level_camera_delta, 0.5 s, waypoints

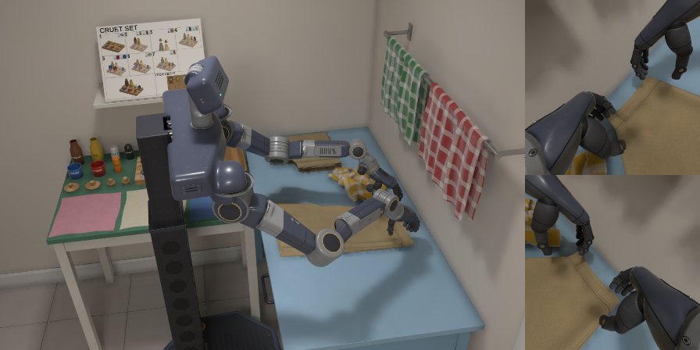R 428 1265 1469, -4 99 14, 87 -3 49, 54, tips 15 13 125, 21 81 125, 4 81 126, -12 82 122, -28 83 109. L 409 1266 1620, -1 99 -15, -97 3 26, 54, tips 15 -13 124, 21 -81 125, 4 -81 125, -13 -82 121, -28 -84 109. Base. Camera 2117, -3 57 82, 100 4 0

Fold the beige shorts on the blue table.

R512549507500500500501t500500500i500500500m500500500r500500500l500500500 L515548495500500499501t500500500i500500500m500500500r500500500l500500500 B500500500
